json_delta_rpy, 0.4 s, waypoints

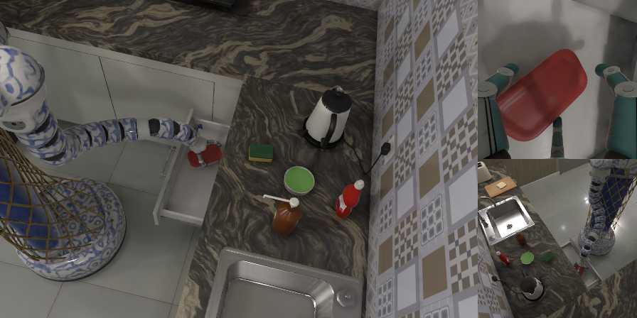R 755 -192 551, 46 -8 -88, 26 -94 22, 127, tips 0 -72 146, 61 36 147, -62 36 147. Camera 173 -1107 2254, 35 40 -85, 84 -54 9

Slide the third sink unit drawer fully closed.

{"arm": {"position": {"x": -37.1, "y": 35.8, "z": 60.6}, "rotation": {"roll": -0.1, "pitch": -0.1, "yaw": -1.4}, "grip": 0.91, "thumb": {"thumb_x": 0.0, "thumb_y": -1.0, "thumb_z": -0.1}, "index": {"index_x": 1.3, "index_y": 0.6, "index_z": -0.2}, "middle": {"middle_x": -1.0, "middle_y": 0.4, "middle_z": -0.1}}}
